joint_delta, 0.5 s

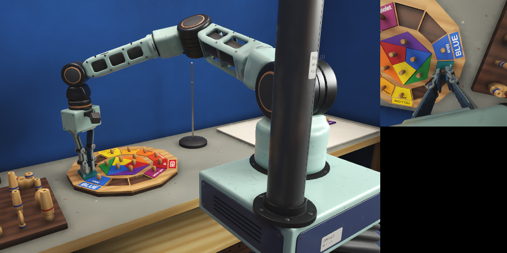R joints 9 74 66 76 -68 72 32, 575 253 45, 0 0 -100, -48 88 0, 12. Torso joints 359. Base. Camera -356 468 448, 81 -51 -30, -54 -84 -2

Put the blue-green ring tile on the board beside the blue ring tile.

R499503496500498496500488
